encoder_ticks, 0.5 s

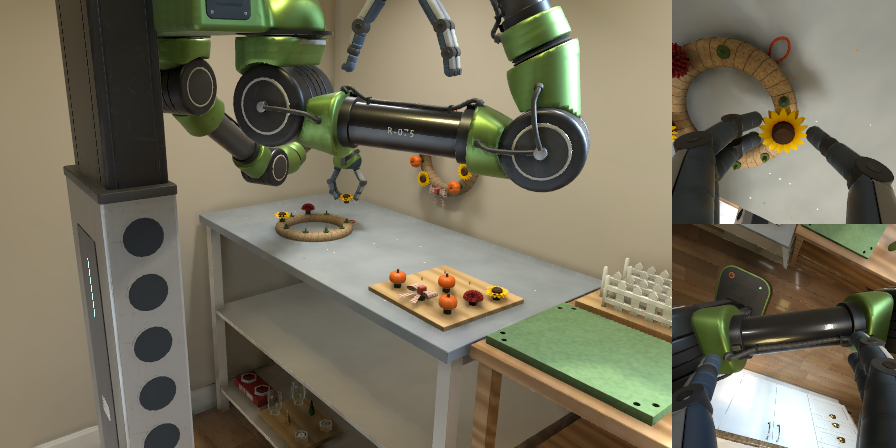R joints 60 79 129 -1 112 0, 173 -374 1351, -1 1 -100, 48 -88 -1, 126, tips 0 -75 146, 12 74 147, -12 74 147. L joints 27 48 61 40 -99 109, 694 450 919, 0 0 -100, 58 -81 0, 45, tips 0 31 146, 12 -30 146, -12 -31 147. Torso joints 546. Base. Camera -362 -985 1371, 55 78 -30, 82 -58 1
2734,2945,3515,2038,3319,2053,126,0,-75,146,12,74,147,-12,74,147,2352,2594,2747,2504,917,3290,45,0,31,146,12,-30,146,-12,-31,147,546,0,0,2048

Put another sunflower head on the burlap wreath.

2734,2945,3515,2038,3319,2053,126,0,-75,146,12,74,147,-12,74,147,2353,2589,2667,2497,981,3235,42,0,30,146,12,-29,146,-12,-31,147,546,0,0,2048
